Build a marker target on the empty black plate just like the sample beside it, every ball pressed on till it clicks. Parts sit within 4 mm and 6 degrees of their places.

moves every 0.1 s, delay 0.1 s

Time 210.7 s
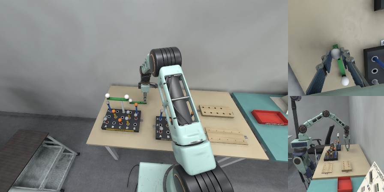C547 R506674403500600500498500400029e520550336

R501504500
R501504500
R501504500
R500504500
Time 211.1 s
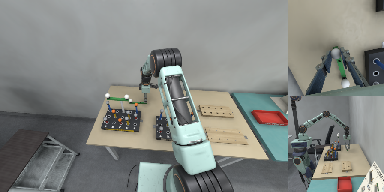C547 R507676403500600500498500400029e521551336

hold
hold
hold
R500500500
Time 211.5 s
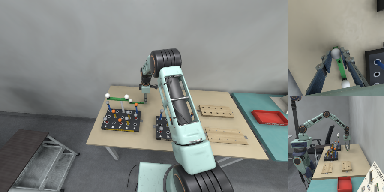C547 R507677403500600500498500400029e521552337

hold
R500503500
R500506500
R500506500
R500508500
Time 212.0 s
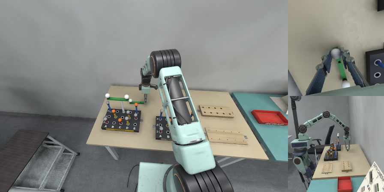C547 R507678404500600500498500400029e521553337

hold
R500508500
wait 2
R500504500
R500501500500499500516
